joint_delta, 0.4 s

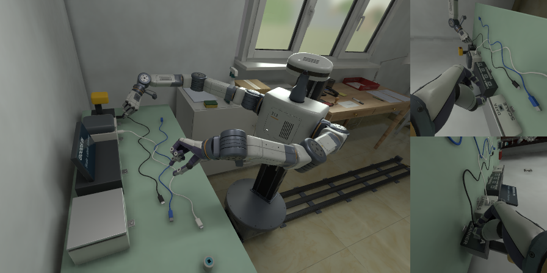R joints 102 74 -101 51 137 -56 -118, 623 -649 51, 64 -29 -71, 42 91 0, 0, tips 17 38 126, 17 53 126, 7 43 66, -9 40 59, -21 40 53. L joints 98 -2 -64 30 108 -66 -102, 748 -89 170, 64 -30 -71, 42 91 0, 17, tips 15 -25 124, 15 -69 125, 6 -44 74, -10 -40 66, -22 -39 59. Torso joints 525. Base. Camera 1059 264 638, -64 -51 -58, -68 73 11

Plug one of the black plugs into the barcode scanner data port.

R482470508443521486473500t499517494i502484494m500501498r499501499l500502497 L502490501480502497490499t500500500i500500500m500500499r500499500l501500501 B500500500
